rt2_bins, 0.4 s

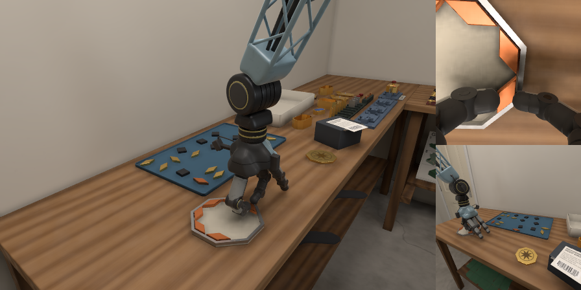R 625 120 20, 0 -3 -100, -36 -93 3, 13, tips 0 -22 158, 30 114 166, 0 15 160, -30 115 165. Camera 515 715 445, 28 -87 -41, -96 -30 -2

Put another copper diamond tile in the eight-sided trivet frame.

0 127 127 126 128 128 128 240 128 128 128 128 128 128 128 128 128 128 128 128
